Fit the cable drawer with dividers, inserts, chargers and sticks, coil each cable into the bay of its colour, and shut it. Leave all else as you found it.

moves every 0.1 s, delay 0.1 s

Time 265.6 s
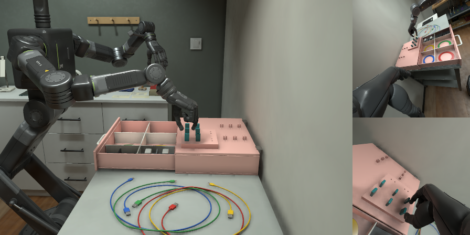C518 R507593510506600500600494495014t515527624i515568626m506544574r490540566l479539559e405554487 L469561650500600500447500585096t515512623i521394624m504394625r487393622l472396602e412556715

R498513500
R498509500
hold
R499501500
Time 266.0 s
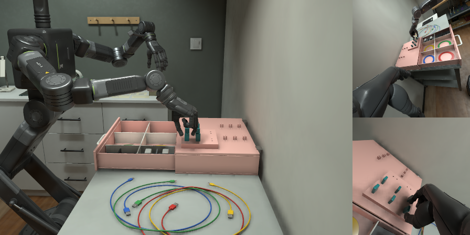C518 R507598510506600500600494495014t515527624i515568626m506544574r490540566l479539559e405555487 L469561650500600500447500585096t515512623i521394624m504394625r487393622l472396602e412556715

hold
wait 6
Rt500505500i500494500
hold
Rt500505500i500494500
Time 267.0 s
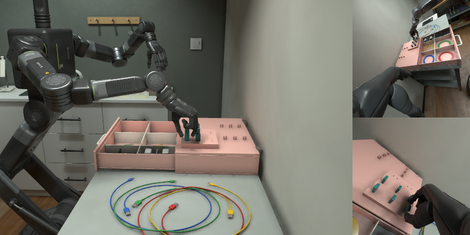C518 R507599510506600500600494495012t515528624i515566626m506544574r490540566l479539559e405556487 L469561650500600500447500585096t515512623i521394624m504394625r487393622l472396602e412556715

R498499500t500504500i501494500
Rt500504500i501494500
Rt500503499i500496499
R499499500t501507498i501492497m500500498r500500498l500500499
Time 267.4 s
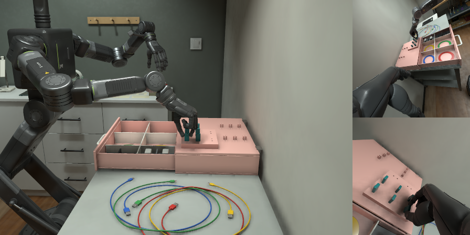C518 R507599510506600500600494495006t515532625i516561626m506544574r490540566l479539559e405556487 L469561650500600500447500585096t515512623i521394624m504394625r487393622l472396602e412556715

Rt501512496i502488495m500500497r500500497l500500497
Rm500500497
Rt501513496i502488496m500500497r500500497l501501498
Rm500500497r500500497l501501498
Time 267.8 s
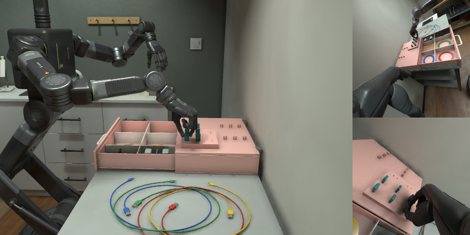C518 R507599510506600500600494495004t515532624i516559625m506544571r490540563l479540556e405556487 L469561650500600500447500585096t515512623i521394624m504394625r487393622l472396602e412556715

Rm500500497l501501498
Rm500500497r500500497l500500498
hold
R499495500m500500497r500501497l500500498
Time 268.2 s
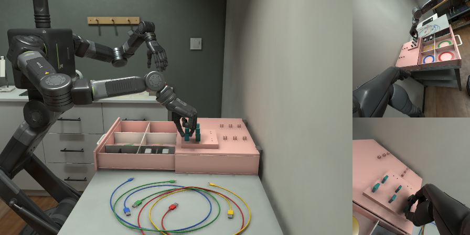C518 R507599510506600500600494495004t515533624i516560625m507544567r490540559l479540553e405556487 L469561650500600500447500585096t515512623i521394624m504394625r487393622l472396602e412556715

R499489500
R492484500m500500497r500501498l500501498
R478483499e486498487
R462490497
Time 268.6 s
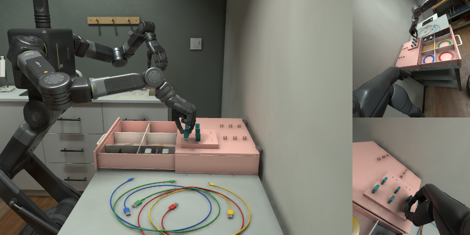C518 R505595510506600500600494495004t515533624i516560625m507544564r490541557l478541551e404555486 L469561650500600500447500585096t515512623i521394624m504394625r487393622l472396602e412556715

R449501496m500501499r499501499
R443509496500500501500
R441513496
R441513496
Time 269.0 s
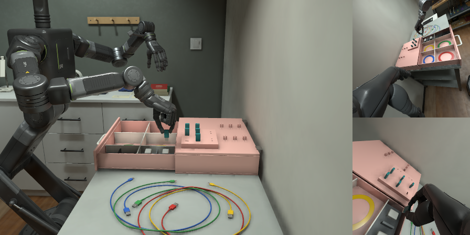C518 R483596508506600499600494495005t515533624i516560625m507545563r490542556l478542551e385553474 L469561650500600500447500585096t515512623i521394624m504394625r487393622l472396602e412556715

R441513497
R444513497
R447514497
R457516498
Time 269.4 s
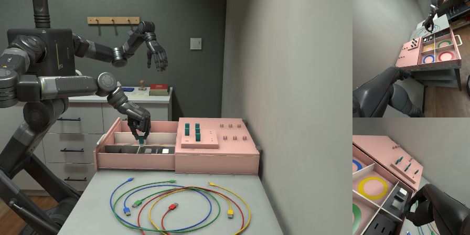C518 R464601507506600499600494495005t515533624i516560625m507545563r490542556l478542551e371547468 L469561650500600500447500585096t515512623i521394624m504394625r487393622l472396602e412556715

R469520499
R483521499
R492519499
R498513500
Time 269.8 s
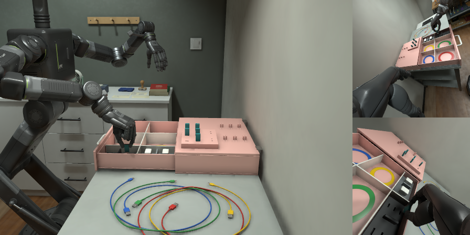C518 R452610506505600500600495495005t515533624i516560625m507545563r490542556l478542551e362542465 L469561650500600500447500585096t515512623i521394624m504394625r487393622l472396602e412556715

hold
hold
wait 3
R501499501
hold
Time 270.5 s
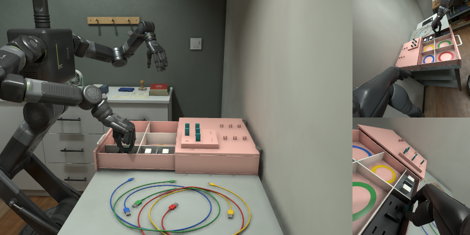C518 R452612506505600500600495495005t515533624i516560625m507545563r490542556l478542551e362543465 L469561650500600500447500585096t515512623i521394624m504394625r487393622l472396602e412556715

hold
R500499500
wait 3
R499501500
R499503500501500499500
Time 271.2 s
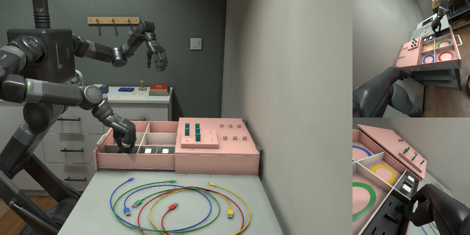C518 R453612506505600500600495495005t515533624i516560625m507545563r490542556l478542551e362543465 L469561650500600500447500585096t515512623i521394624m504394625r487393622l472396602e412556715

R499505500
R500505500
R500506500
R500505500
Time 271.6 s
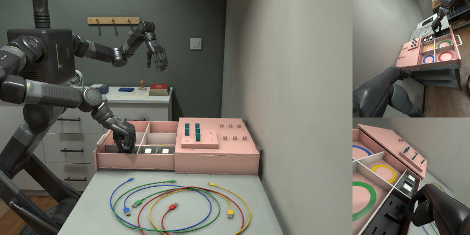C518 R453614506506600501600494495005t515533624i516560625m507545563r490542556l478542551e362544465 L469561650500600500447500585096t515512623i521394624m504394625r487393622l472396602e412556715

R500505500
R500505501
hold
Rt502512496r500501500
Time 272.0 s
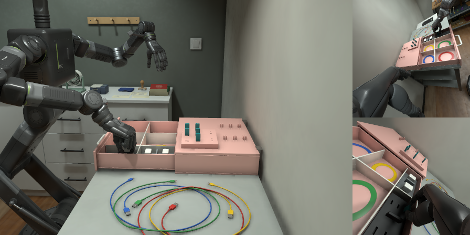C518 R453616506506600501600494495005t515533624i516560625m507545563r490542556l478542551e363545466 L469561650500600500447500585096t515512623i521394624m504394625r487393622l472396602e412556715

R499500500
hold
hold
R500499501t501507498i501493498
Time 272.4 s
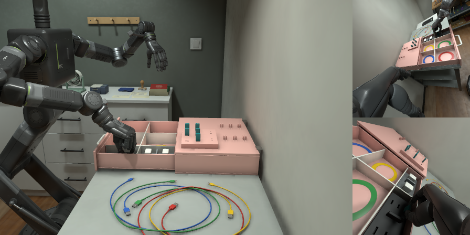C518 R453616506506600501600494495005t515533624i516560625m507545563r490543556l478542551e363545466 L469561650500600500447500585096t515512623i521394624m504394625r487393622l472396602e412556715

R500498501t500501500i500499500
Rt500499500i500501500
Rt500499500i500501500
Rt500498500i500502500
Rt500498500i500502500
Rt500497500i500503500
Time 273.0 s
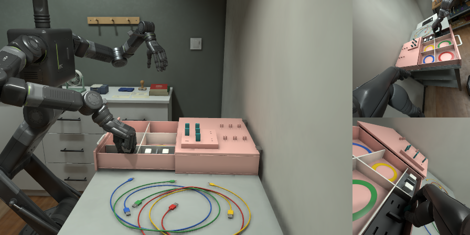C518 R453616506506600501600494495008t515530624i516562626m507545563r490543556l478542551e363545466 L469561650500600500447500585096t515512623i521394624m504394625r487393622l472396602e412556715

Rt500499500m500498503r500499502l500500502
Rm500499504r500498506l500499503
R499496500t500498500i499503500m500499507r500500505l501497504
R499490500r500500503l501498505
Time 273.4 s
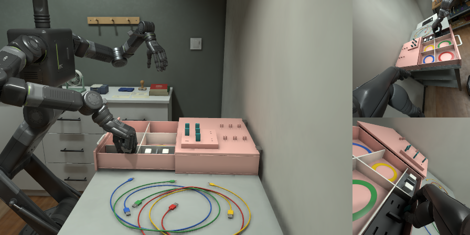C518 R453616506506600501600494495011t515529624i516565626m507544565r490541559l478541553e363545466 L469561650500600500447500585096t515512623i521394624m504394625r487393622l472396602e412556715

R509484501m500500502r500500502l500500503
R525481502m499500502r500500502l500501503
R541480503m499500502r500500502l500500502
R550480504r500500502
